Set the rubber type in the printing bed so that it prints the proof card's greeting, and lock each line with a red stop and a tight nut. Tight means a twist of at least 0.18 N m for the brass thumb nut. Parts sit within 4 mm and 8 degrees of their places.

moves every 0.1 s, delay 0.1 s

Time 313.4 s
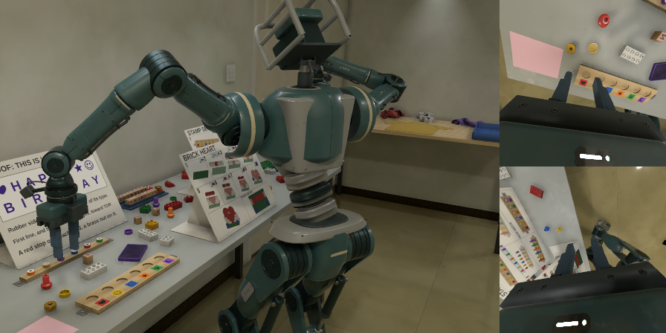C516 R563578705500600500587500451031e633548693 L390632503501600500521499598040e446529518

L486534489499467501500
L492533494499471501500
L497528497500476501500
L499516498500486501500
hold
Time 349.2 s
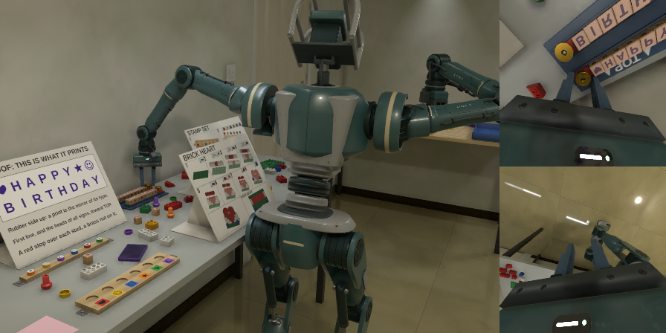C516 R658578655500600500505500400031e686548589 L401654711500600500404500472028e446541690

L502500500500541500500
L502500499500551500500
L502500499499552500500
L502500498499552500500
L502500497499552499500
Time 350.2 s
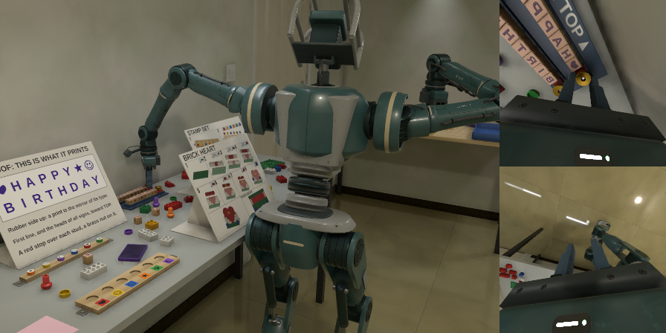C516 R658578655500600500505500400031e686548589 L403654711499600501471499596027e442540682

hold
L501500499500478499510
L500500500500456499505
L498500501500447500500
L498500502500447500500
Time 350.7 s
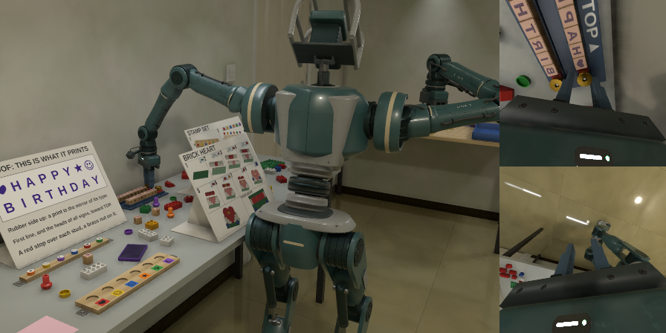C516 R658578655500600500505500400031e686548589 L403654711500600500421500562032e443540684

L498500502500448500500
L498500501500448500500e504501507
L498500501501448500500
L498500501501451500500
L498500500500469500500
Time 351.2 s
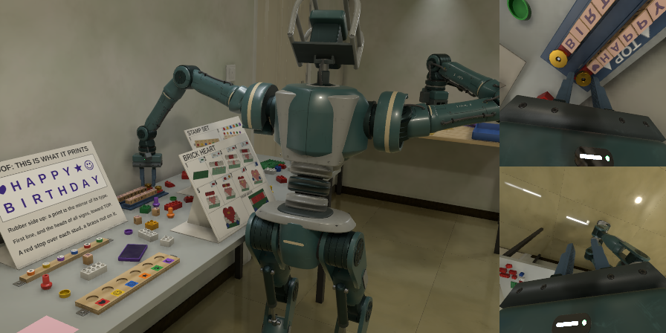C516 R658578655500600500505500400031e686548589 L401654711500600500403500474032e445541689

L500500500500493500491
L501500500500521500500
L502500499500542500500
L502500499499551500500
L502500498499552500495
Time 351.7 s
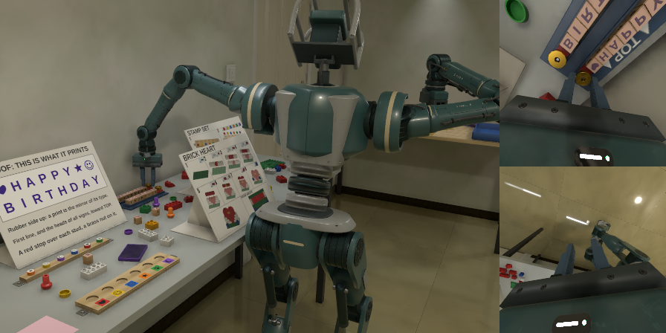C516 R658578655500600500505500400031e686548589 L402654711500600500405500531027e444541687

L502500498499552500500
L502500497500552500500
L502500497500552500500
L502500496499548500500
L501500497499531500500
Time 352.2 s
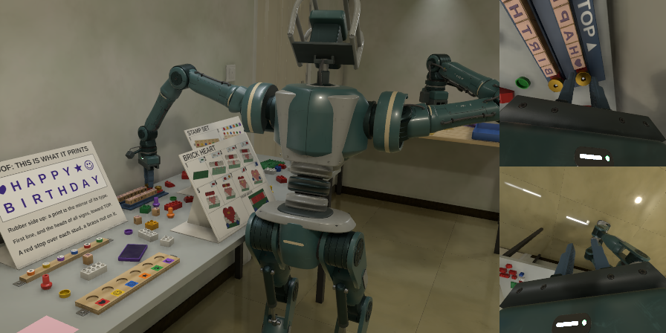C516 R658578655500600500505500400031e686548589 L403654711500600501461499592027e442540682

L501500497499508500510
L500500499499480499505
L500500500500458499500
L499500500500448500500
L499500500500446500500
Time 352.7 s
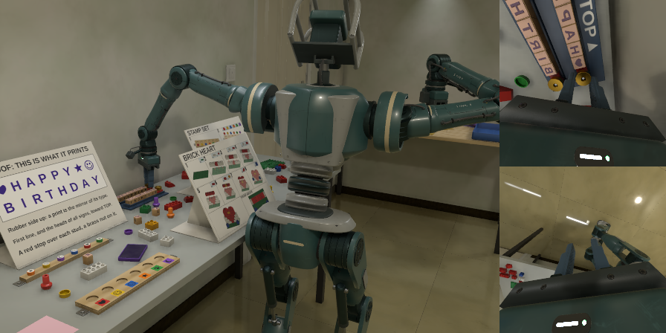C516 R658578655500600500505500400031e686548589 L403654711500600500429500570030e443541684

L498499501500446500500
L498499502500447500500
L498500501500448500500
L498500500501451500500
L499500500501470500500
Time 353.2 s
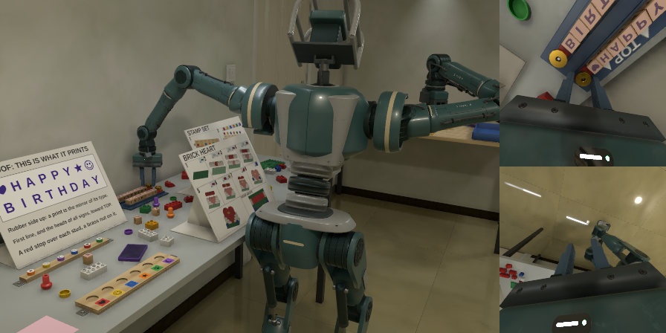C516 R658578655500600500505500400031e686548589 L401654711500600500403500474032e446541690

L500500500500493500491
L501500500500520500500
L501500500500542500500
L502500500499551500500
L502500499499552500500
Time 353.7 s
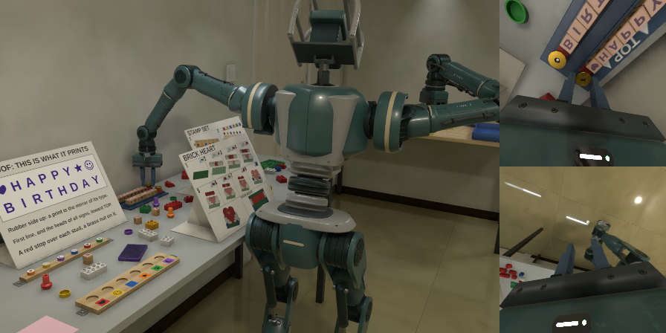C516 R658578655500600500505500400031e686548589 L402654711500600500402500521028e445541688

L502500498500552500495
L502500498500552500500
L502500497499552500500
L502500497499549500500
L502500497499531499500
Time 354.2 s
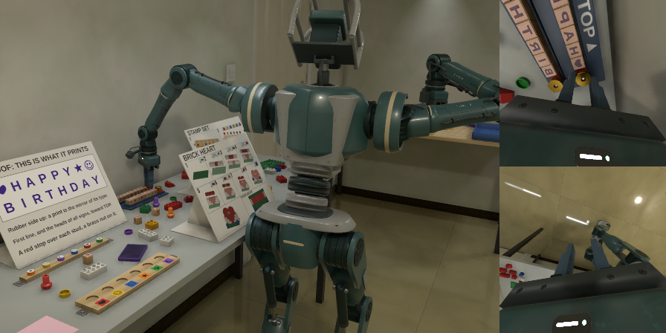C516 R658578655500600500505500400031e686548589 L403654711499600501462499592028e442540682

L502500498499507499510
L501500499499480500505e500501501
L500500501500458500500
L498500502501449500500
L498500502500448500500
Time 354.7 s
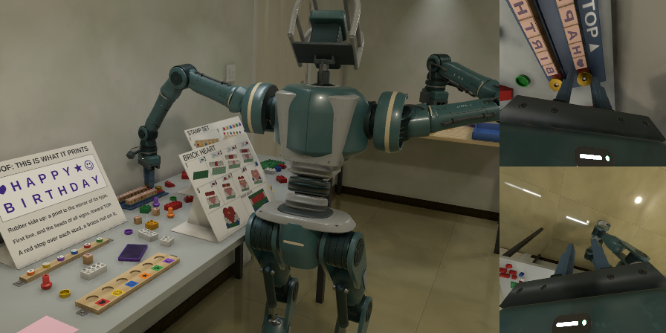C516 R658578655500600500505500400031e686548589 L403654711500600500421500562033e442541684

L498500502500448500500
L498499501501448500500
L498499501501448500500
L498500500500451500500
L499501500500470500500
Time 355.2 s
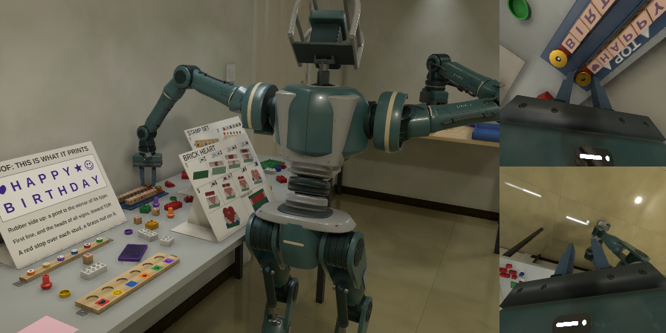C516 R658578655500600500505500400031e686548589 L401654711500600500402500480033e446541689

L500500500500489500500
L500500500
hold
L500501499500504500491
L501500499500522500500
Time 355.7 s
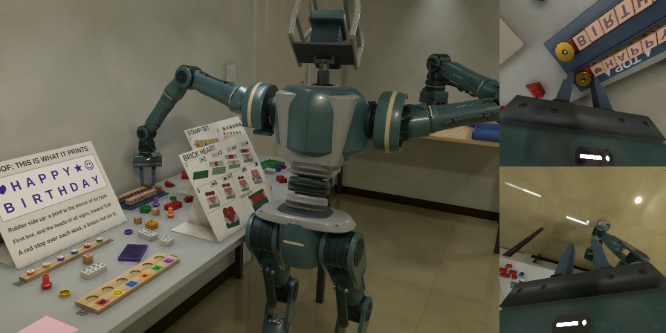C516 R658578655500600500505500400031e686548589 L401654711500600500404500472028e446542690

L502500500500542500500
L502500500500551500500
L502500499499552500500
L502500498499552500500
L502500498499552500497
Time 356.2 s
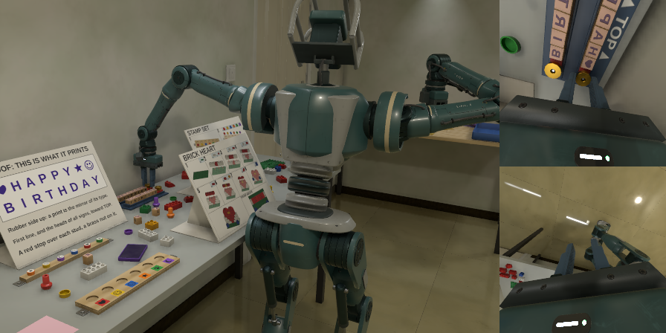C516 R658578655500600500505500400031e686548589 L402654711500600500418500557026e443541685

L502500497499552499500
L502500497499549499500
L502500497500530499500
L502500498500507500506
L501500499500480500500
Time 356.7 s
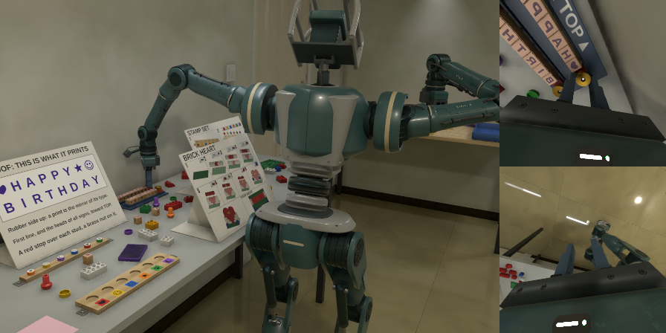C516 R658578655500600500505500400031e686548589 L403654710500600500469500595030e441540681

L499499501500458500500
L498499502500449500500
L498500502500448500500
L498500502501448500500
L498500501501448500500
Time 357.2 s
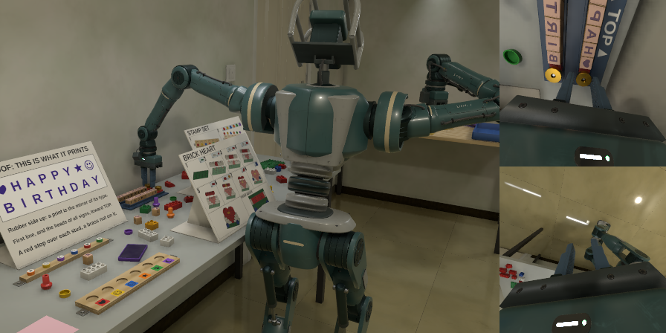C516 R658578655500600500505500400031e686548589 L402654711500600500404500527032e444541687

L498500501500448500500
L498500501500451500500
L499500500500470500500
L500500499500493500491
L501500500500520500500
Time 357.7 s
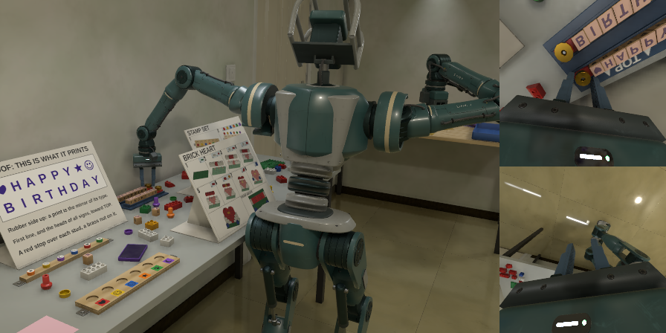C516 R658578655500600500505500400031e686548589 L401654711500600500404500472030e446542690

L502500500500541500500
L502500500500551500500
L502500499500553500500
L502500498499552500500
L502500498499552500500
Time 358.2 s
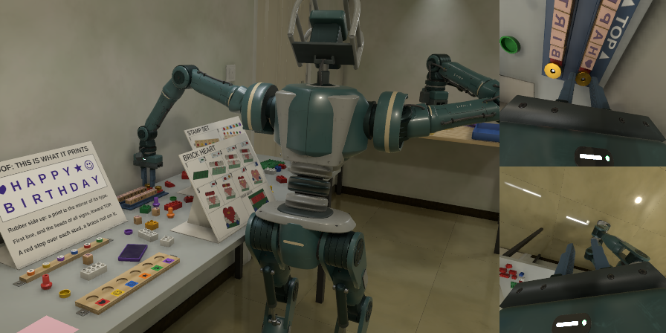C516 R658578655500600500505500400031e686548589 L402654711499600500424499565027e444541686

L502500497499552499500
L502500497499548499500
L502500497499530500500
L501500497499507500510
L500500498500480499505e500501500
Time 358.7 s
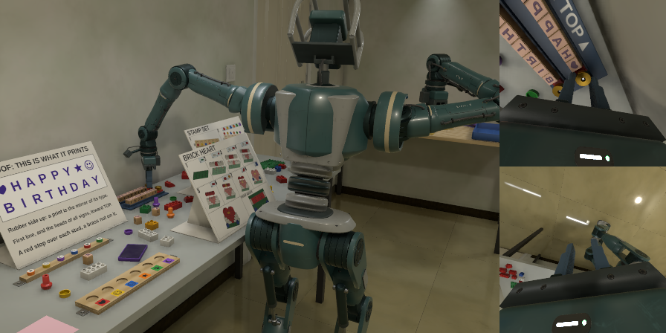C516 R658578655500600500505500400031e686548589 L403654711499600500469499595029e442540682

L499500499500459499500
L497500501500449500500
L497500500500448500500
L499500499501448500500
L499500499501451501500
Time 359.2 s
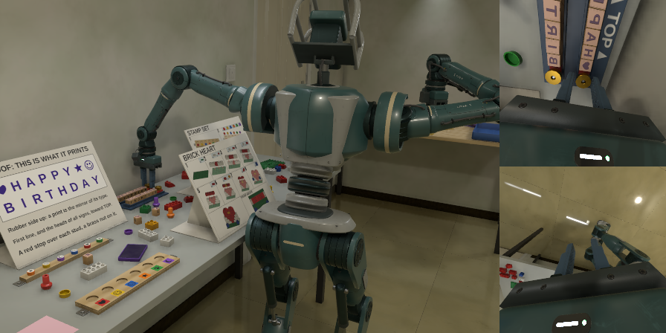C516 R658578655500600500505500400031e686548589 L402654710500600500404500527032e444541686

L499501499500469500500
L500501500500492500488
L501500500500513500500
L500499500500528500500
L500499500499534500500
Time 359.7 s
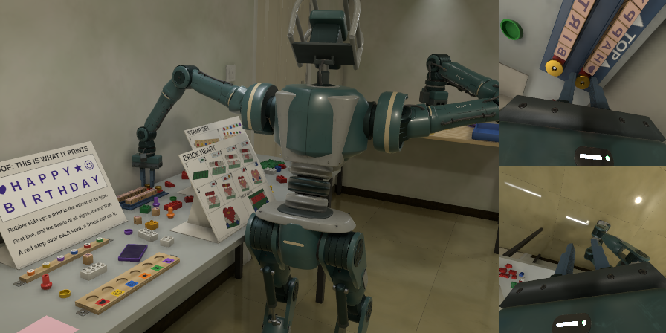C516 R658578655500600500505500400031e686548589 L402654710500600500407500536026e444541686

L500499500499535500500
L501499500500535500494
L501499499500532499500
L501499499500520499500
hold
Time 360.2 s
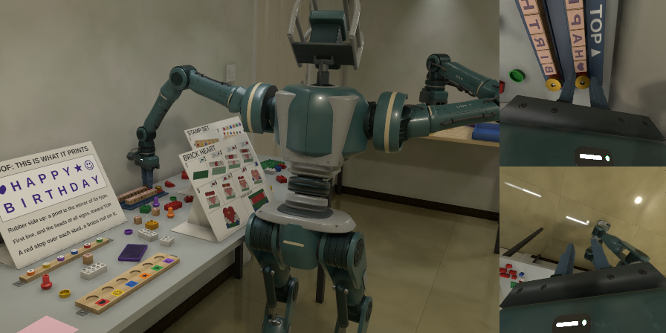C516 R658578655500600500505500400031e686548589 L401654710500600501436500577026e442541683

L501499499500501500500
hold
hold
L502499499500478500510
L502499499500456500507
L500499500500448500500
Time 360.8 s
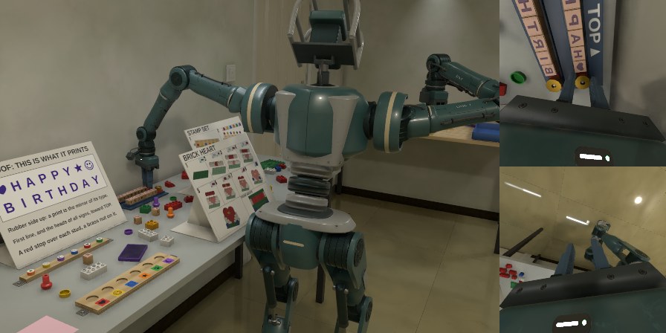C516 R658578655500600500505500400031e686548589 L402654710500600500421500562033e443541685

L500501501500451500500
L500501501500469500500
hold
hold
hold
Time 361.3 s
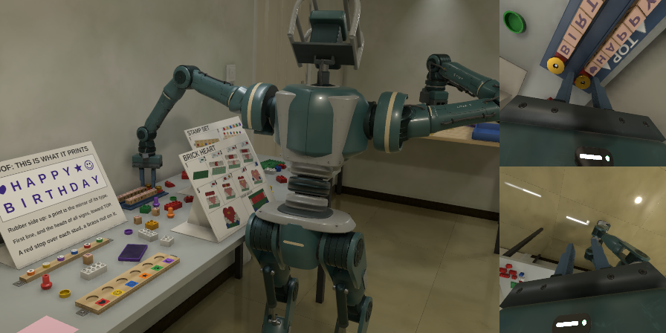C516 R658578655500600500505500400031e686548589 L402654710500600500400500510033e445541688

L500500500500500500485
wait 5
L500500500500500500490
hold
hold
hold
hold
L500500500500515500500
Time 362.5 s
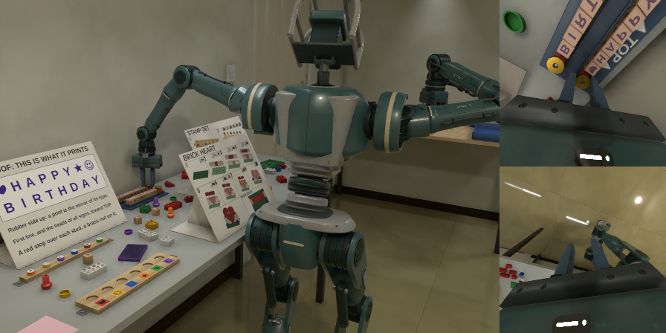C516 R658578655500600500505500400031e686548589 L402654710500600500400500509026e445541688

L500500499500527500500
L500500499500520500500
hold
hold
L500500499500514500500
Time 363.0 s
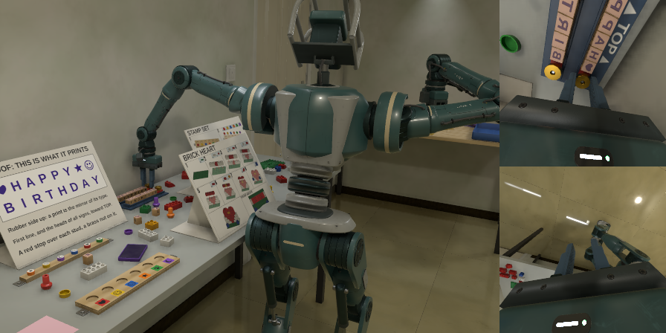C516 R658578655500600500505500400031e686548589 L402654710500600500406500535026e444541686

L500500499500527500500
L500500499500520500500
hold
hold
L501500499500515500500
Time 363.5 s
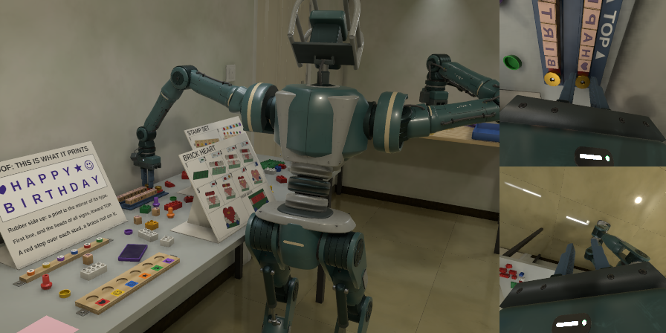C516 R658578655500600500505500400031e686548589 L402654710500600500418500557026e443541685

L501500499500527500500
L501500499499521500500
hold
hold
L501500499500480500510
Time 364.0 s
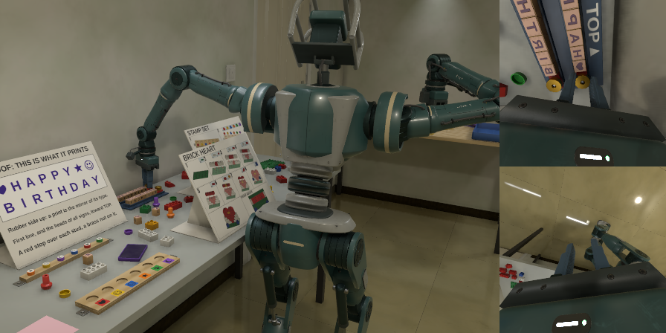C516 R658578655500600500505500400031e686548589 L402654710500600500436500576026e442541684

L501500499500458500507e502500504
L500499500501448500500
L500499501501451500500
L500500500500470500500
L500500500500489500500
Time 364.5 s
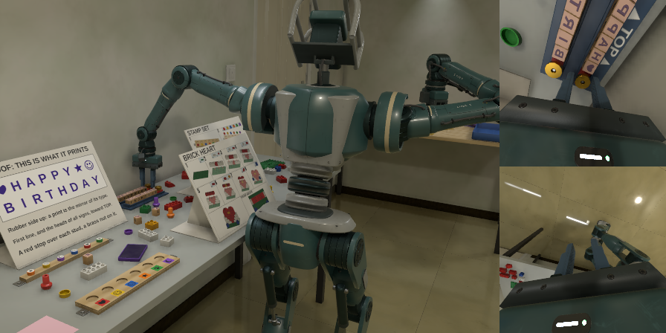C516 R658578655500600500505500400031e686548589 L402654710500600500401500511033e444541687

hold
hold
L500500500500501500485
hold
hold
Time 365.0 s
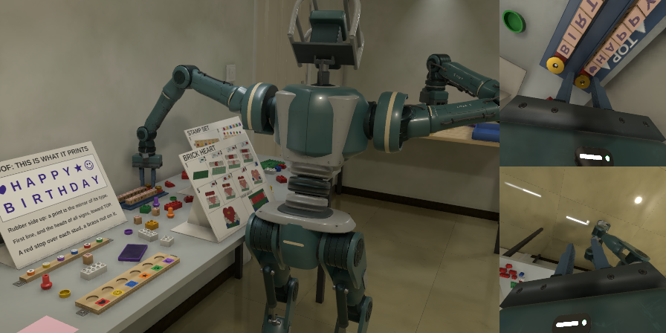C516 R658578655500600500505500400031e686548589 L402654710500600500400500510027e444541687

hold
hold
hold
L500500500500515500500
L500500500500527500500
L500500500500521500500
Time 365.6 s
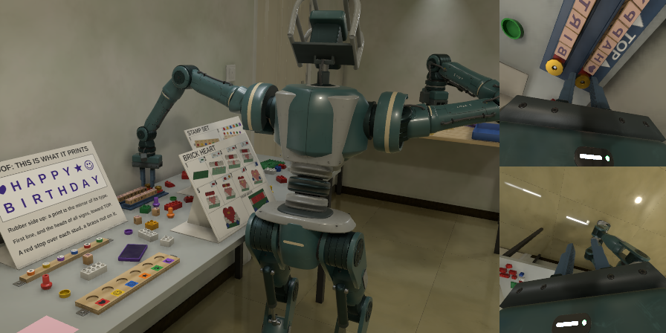C516 R658578655500600500505500400031e686548589 L402654710500600501405500532028e444541686

hold
hold
L500500500500501500510
L500500500500501500509
L500500500
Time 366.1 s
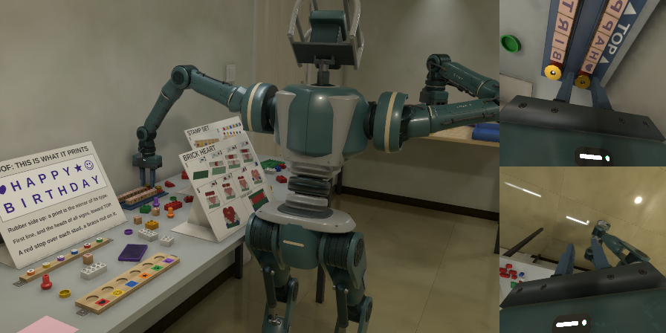C516 R658578655500600500505500400031e686548589 L402654710500600500406500535036e443541685

hold
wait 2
L500487499499500500524
L500472497
L500462488
L499460477
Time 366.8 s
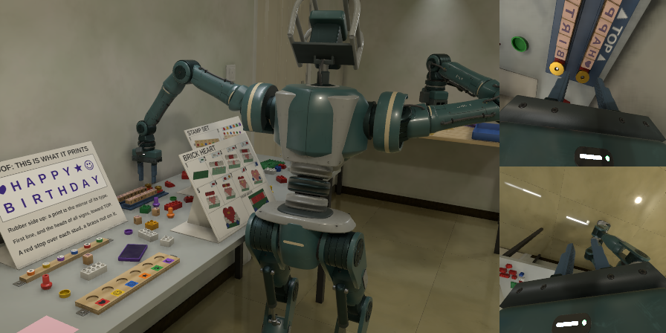C516 R658578655500600500505500400031e686548589 L401642706500600500406500535060e446533684

L497461469500499499500
L497463464
L497466461
L497469462
L498477469
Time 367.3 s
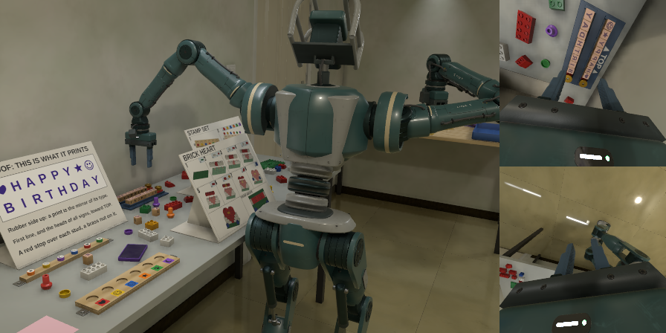C516 R658578655500600500505500400031e686548589 L399623687500600500406500535060e451517673

L499485477
L499493488
hold
L500500500
hold
